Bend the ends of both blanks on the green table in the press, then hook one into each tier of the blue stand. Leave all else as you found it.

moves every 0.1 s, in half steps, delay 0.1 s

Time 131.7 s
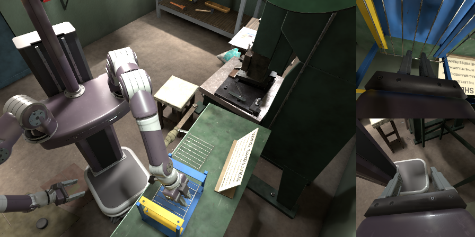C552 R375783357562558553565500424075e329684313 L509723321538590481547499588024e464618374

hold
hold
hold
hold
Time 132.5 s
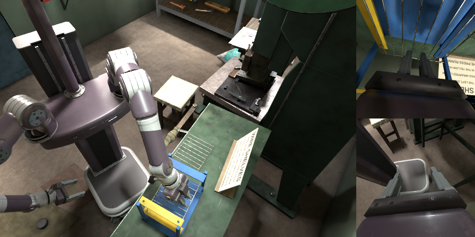C552 R375783357562558553565500424075e329684313 L509723321538590481547499589024e464618374

hold
hold
hold
hold
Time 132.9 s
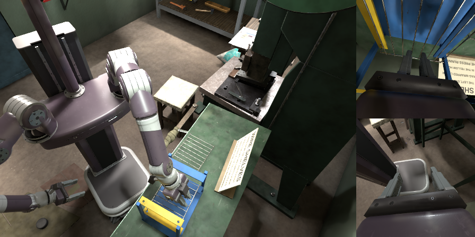C552 R375783357562558553565500424075e329684313 L509723321538590481547499588024e464618374

L494508500502502500500
L492514498502502502500
L492516500
L492516502
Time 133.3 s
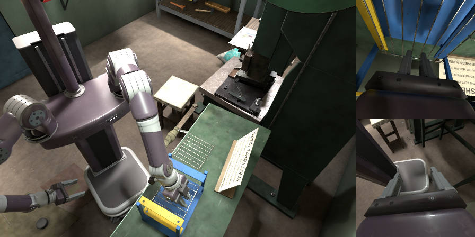C552 R375783357562558553565500424075e329684313 L509725320537591482547498588024e465619373

L494514502
L494514504
L494514504
L496514502
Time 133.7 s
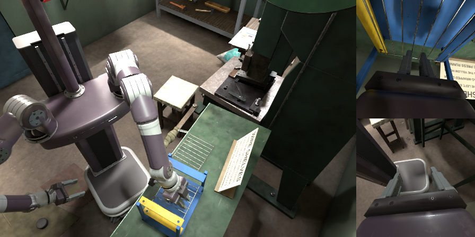C552 R375783357562558553565500424075e329684313 L509728320537591482547498588024e465621373

L496508502
hold
hold
hold
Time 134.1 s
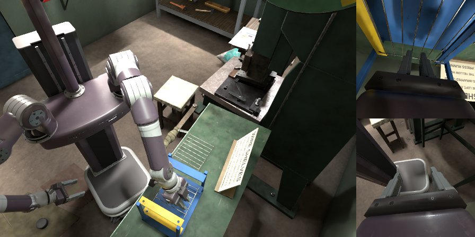C552 R375784357562558553565500424075e329684313 L509729320537591482547498588024e465622372

hold
hold
hold
hold
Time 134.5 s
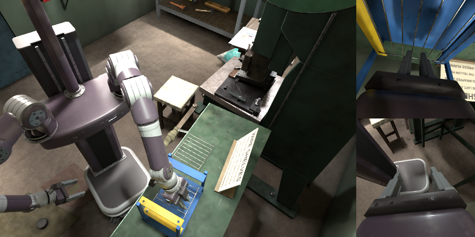C552 R375784357562558553565500424075e329684313 L509729320537591482547498588024e465622372

hold
hold
hold
hold
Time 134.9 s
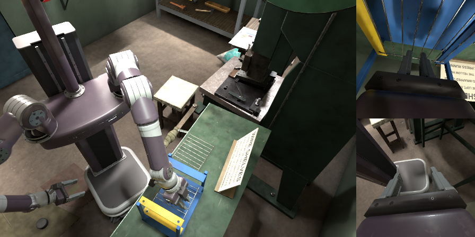C552 R375783357562558553565500424075e329684313 L509729320537591482547498588024e465622372

hold
hold
hold
hold
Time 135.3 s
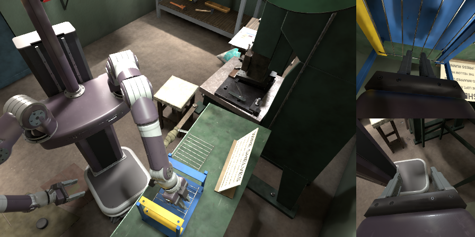C552 R375783357562558553565500424075e329684313 L509729320537591482547498588024e465622372

hold
hold
hold
hold
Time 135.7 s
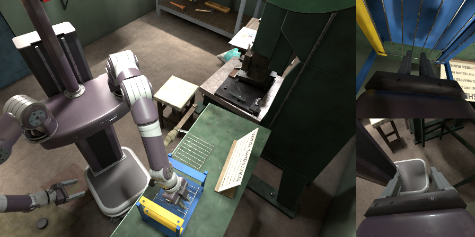C552 R375783357562558553565500424075e329684313 L509729320537591482547498588024e465622372

hold
hold
hold
hold
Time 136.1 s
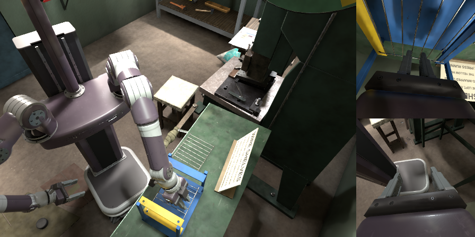C552 R375783357562558553565500424075e329684313 L509729320537591482547498588024e465622372

hold
hold
hold
hold
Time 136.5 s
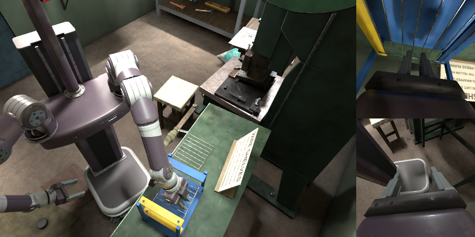C552 R375783357562558553565500424075e329684313 L509729320537591482547498588024e465622372

hold
hold
hold
L494502504500500500511
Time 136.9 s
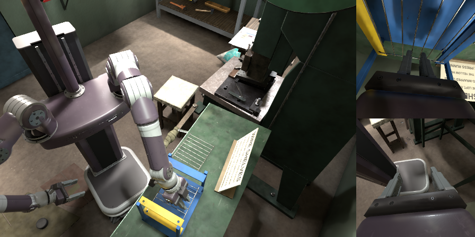C552 R375783357562558553565500424075e329684313 L509729320537591482547498588024e465622372

hold
hold
hold
hold
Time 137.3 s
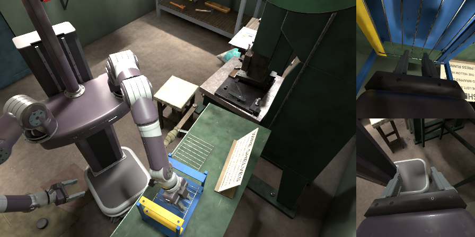C552 R375783357562558553565500424075e329684313 L508729320537591482547498588035e465622372

hold
hold
L492480504
L484460508
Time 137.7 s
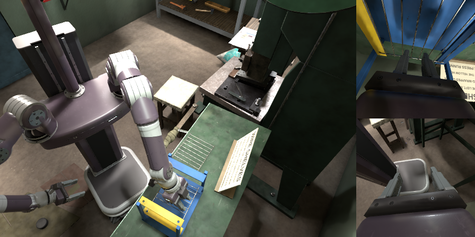C552 R375784357562558553565500424075e329684313 L508729320537591482547498588035e465621373

L454464524
L422480542
L406492550
L402498552
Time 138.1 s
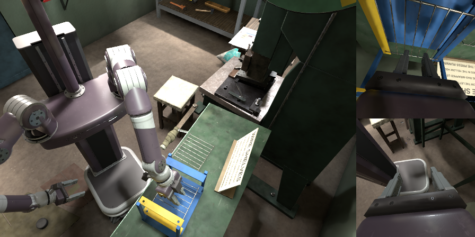C552 R375784357562558553565500424075e329684313 L500722325537591481547499588035e460614376

Re518498494 L400500552e456490528
L402500554
L404500558
L414498562
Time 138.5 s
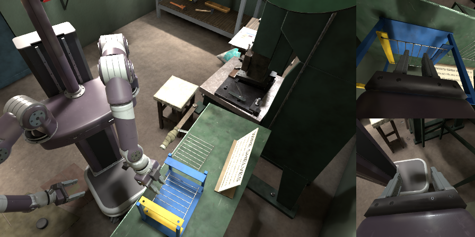C552 R375783357562558553565500424075e329684313 L478721337538591481547499588035e445608386

L450498578
L490498594
L522496598
L544500598504500498500
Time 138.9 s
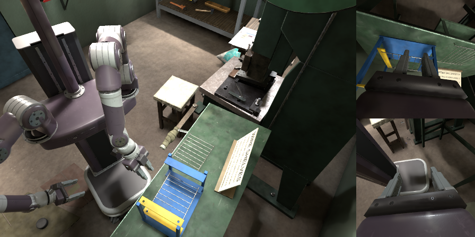C552 R375784357562558553565500424075e329684313 L471720353538591481548499588035e442604399

L570516594520500488500
L588534592538500476500
L594540596550502472500
L588538606554502474500
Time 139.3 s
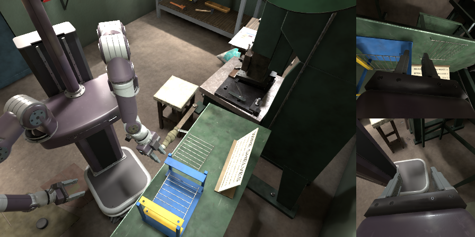C552 R375783357562558553565500424075e329684313 L485722371545589492548484586035e448606400

L576532618558502480500
Re516498494 L562526628562500486500e568560468
L554520634562500490500
L552514632560500490500
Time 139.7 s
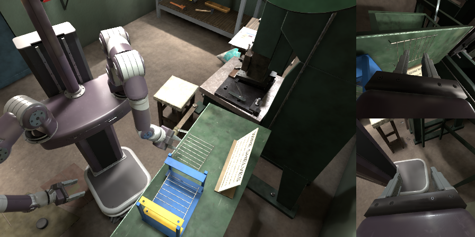C552 R375784357562558553565500424075e329684313 L503730398557577530544441567035e462618391

L566510608546504486500
L580506574524508480500
L580502512490514476500
L572498456460518478500
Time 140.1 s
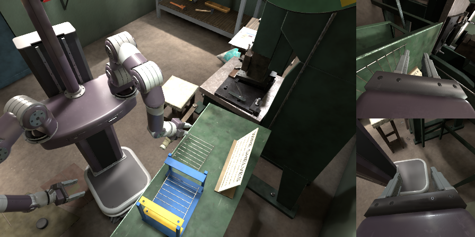C552 R375784357562558553565500424075e329684313 L516731416563562546540423549035e472626393

L558496422444518484500
L544496412440518492500
L528496412440518502500
L514496420442518512500
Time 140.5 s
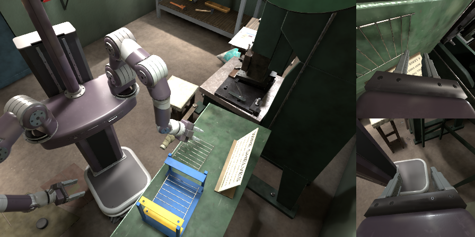C552 R375784357562558553565500424075e329684313 L530731400574566511540442571035e474624404

Re516498494 L498496432448516520500e498494546
L486496444454512526500
L474498460462510532500
L466500478470506534500
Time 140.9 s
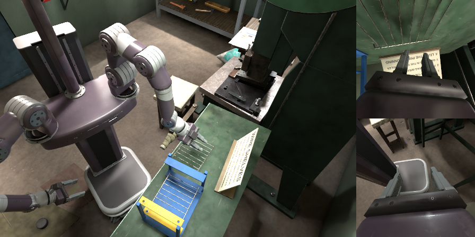C552 R375783357562558553565500424075e329684314 L530731386563575479553478582035e471621412

L464502498480502536500
L462502514490500536500
L464502534498496536500
L468504544504492532500
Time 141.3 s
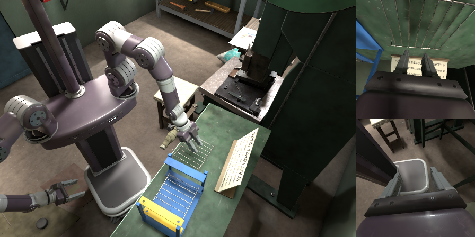C552 R375783357562558553565500424075e329684314 L522731387542585469557502582035e473616417

L478504532504494520500
L490502514
hold
hold
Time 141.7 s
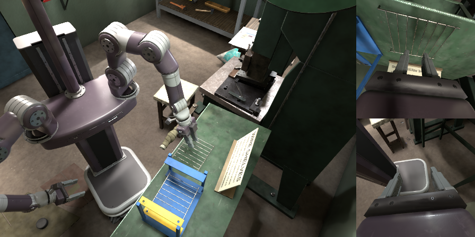C552 R375783357562558553565500424075e329684314 L520732392532590471553508584035e476613418

hold
hold
L494500498
hold
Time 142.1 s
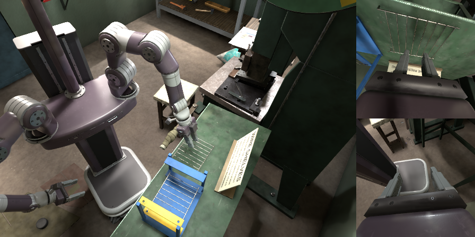C552 R375783357562558553565500424075e329684314 L520732392532590471553508584035e476613418

L496500498
hold
hold
hold
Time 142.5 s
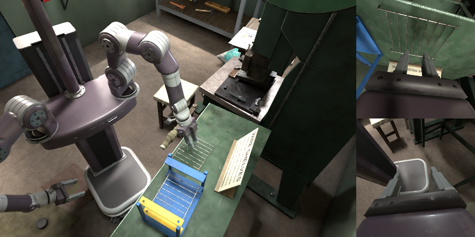C552 R375783357562558553565500424075e329684314 L520732392532590471553508584035e476613418

hold
hold
L494500500
hold
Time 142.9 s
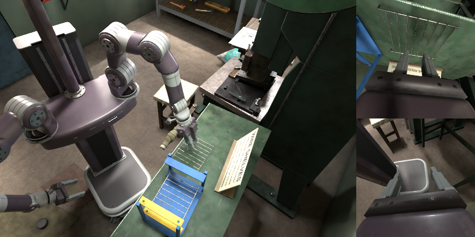C552 R375783357562558553565500424075e329684314 L520732392532590471553508584035e476613418

hold
hold
hold
hold
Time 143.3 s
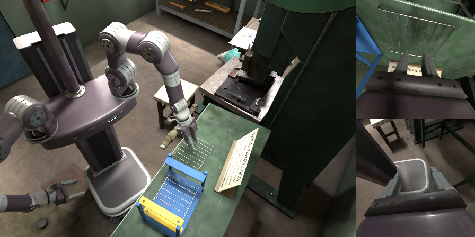C552 R375783357562558553565500424075e329684314 L520732392532590471553508584035e476613418

hold
hold
L524516480502500500500
L550532460
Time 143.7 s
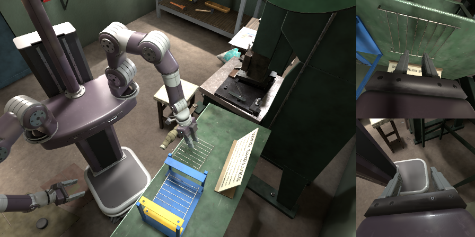C552 R375783357562558553565500424075e329684314 L520732392532590471553508584035e476613418

L554542458
L542542468
L522536482
L504530492
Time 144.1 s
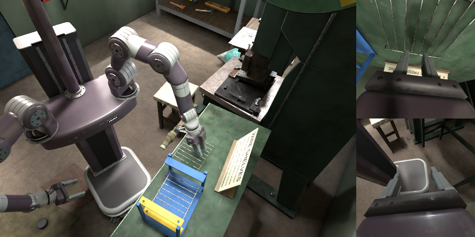C552 R375784357562558553565500424075e329684314 L531741383532591472553507584035e486623411

L494520498
L494512500
hold
hold
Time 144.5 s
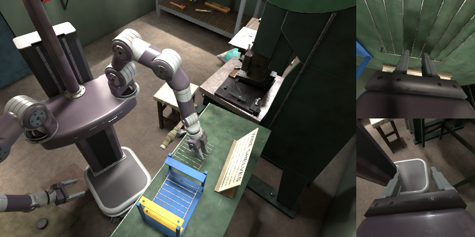C552 R375783357562558553565500424075e329684314 L532744383532590472553507584035e487626411

hold
L494500500500500500465
hold
hold
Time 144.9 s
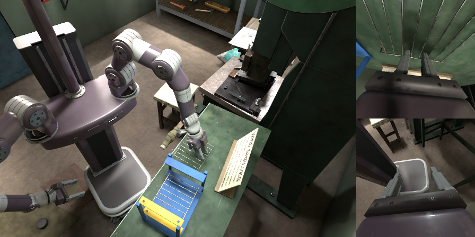C552 R375783357562558553565500424075e329684314 L532744383532591472553507584024e487626411

hold
hold
hold
hold
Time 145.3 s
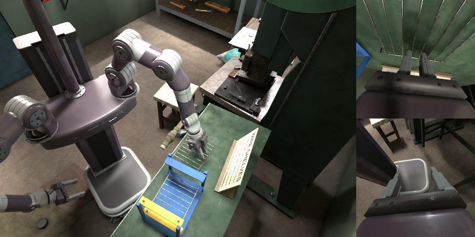C552 R375783357562558553565500424075e329684314 L532744383532591472553507584024e487626411

hold
hold
hold
hold
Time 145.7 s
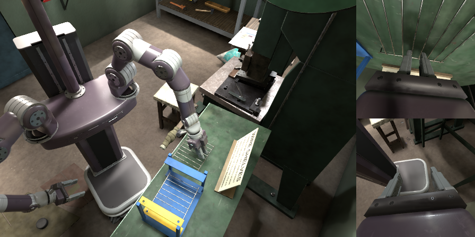C552 R375783357562558553565500424075e329684314 L532744383532591472553507584024e487626411

hold
hold
hold
hold
